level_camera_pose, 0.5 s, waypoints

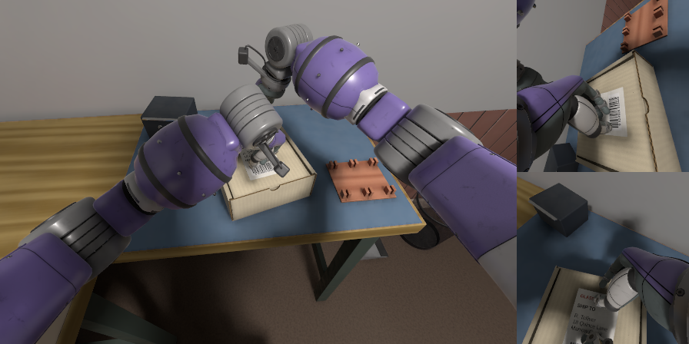R -20 376 478, -22 88 -43, -19 39 90, 7, tips 15 31 124, 16 62 125, 6 43 74, -10 40 66. L -2 390 382, -35 92 17, -62 -9 -78, 13, tips 15 -32 124, 23 -61 125, 6 -61 125, -10 -40 66. Base. Camera 495, 0 75 67, 100 0 0
R495594369478588457481539590007t500500500i500500500m500500500r500500500 L499598346465592517438491422013t500500500i500500500m500500500r500500500 B500500500

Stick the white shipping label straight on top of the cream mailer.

R507594372480587456461534585007m500500499 L499599345465592516438490423016i501494501
